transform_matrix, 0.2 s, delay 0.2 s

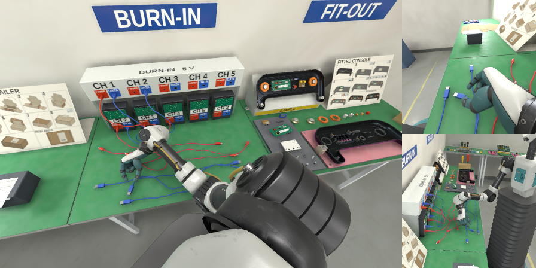R 460 -96 51, -37 53 -77, 82 57 0, 13, tips 16 28 124, 15 67 125, 6 43 74, -10 40 66, -22 39 59. Base. Head -49 49. Camera 54 -62 688, 42 -50 -76, -75 -66 2
matrix: -0.433 0.823 -0.368 0.460 0.632 0.568 0.528 -0.096 0.643 -0.004 -0.766 0.051; gripper: 0.013; thumb: 0.016 0.028 0.124; index: 0.015 0.067 0.125; middle: 0.006 0.043 0.074; ring: -0.010 0.040 0.066; little: -0.022 0.039 0.059
base: 0.000 0.000 0.000
head: -0.851 0.848

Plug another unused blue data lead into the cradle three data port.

matrix: -0.433 0.824 -0.365 0.460 0.636 0.566 0.524 -0.093 0.639 -0.005 -0.769 0.038; thumb: 0.016 0.027 0.124; middle: 0.006 0.044 0.073; little: -0.021 0.039 0.059
